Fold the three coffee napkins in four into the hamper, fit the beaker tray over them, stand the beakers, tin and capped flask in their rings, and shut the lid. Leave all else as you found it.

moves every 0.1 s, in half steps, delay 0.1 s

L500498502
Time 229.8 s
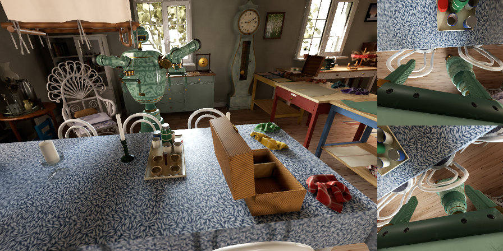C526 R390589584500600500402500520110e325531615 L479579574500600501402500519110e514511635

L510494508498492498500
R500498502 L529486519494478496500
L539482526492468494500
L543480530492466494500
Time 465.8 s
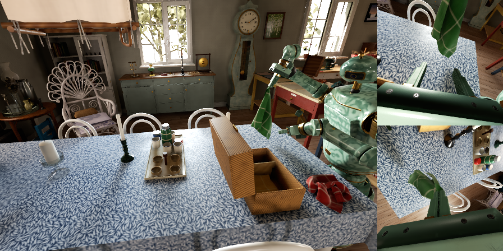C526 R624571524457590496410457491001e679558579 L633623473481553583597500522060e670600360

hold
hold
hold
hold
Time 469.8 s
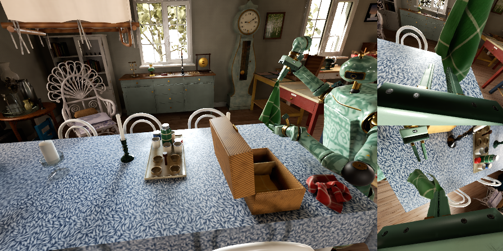C526 R637561525457590496410457491001e687549582 L629628503485524596599500516028e655618380

hold
hold
hold
hold
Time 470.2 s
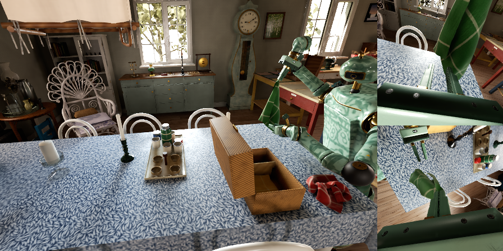C526 R637561525457590496410457491001e687549582 L629628503484524596599500516028e655618380

hold
hold
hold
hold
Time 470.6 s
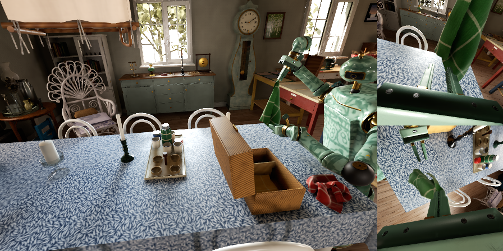C526 R637561525457590496410457491001e687549582 L629628503484524596599500516028e655618380

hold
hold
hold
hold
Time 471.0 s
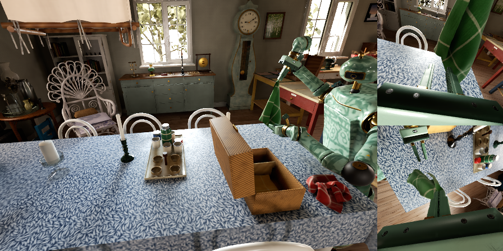C526 R637561525457590496410457491001e687549582 L629628503484524596599500516028e655618380

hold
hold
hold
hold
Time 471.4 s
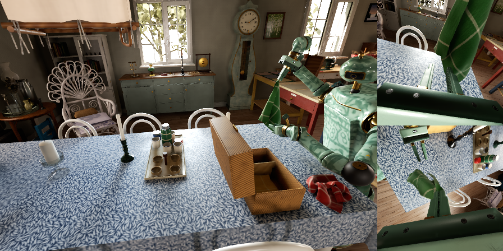C526 R637561525457590496410457491001e687549582 L629628503484524596599500516028e655618380

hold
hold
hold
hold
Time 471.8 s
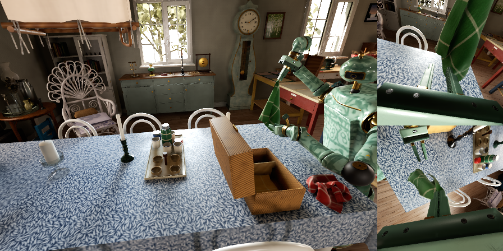C526 R637561525457590496410457491001e687549582 L629628503484524596599500516028e655618380

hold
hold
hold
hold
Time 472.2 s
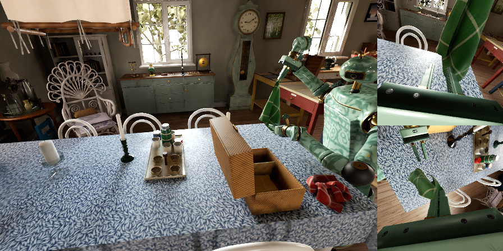C526 R637561525457590496410457491001e687549582 L629628503484524596599500516028e655618380

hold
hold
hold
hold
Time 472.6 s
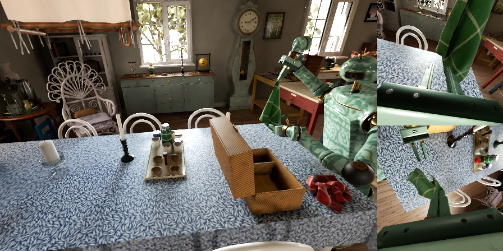C526 R637561525457590496410457491001e687549582 L629628503484524596599500516028e655618380

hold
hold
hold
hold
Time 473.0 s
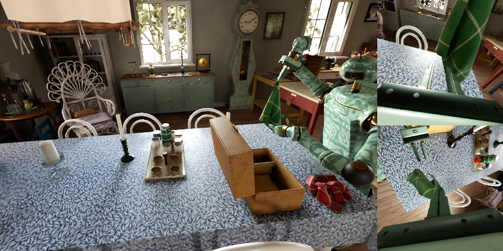C526 R637561525457590496410457491001e687549582 L629628503484524596599500516028e655618380

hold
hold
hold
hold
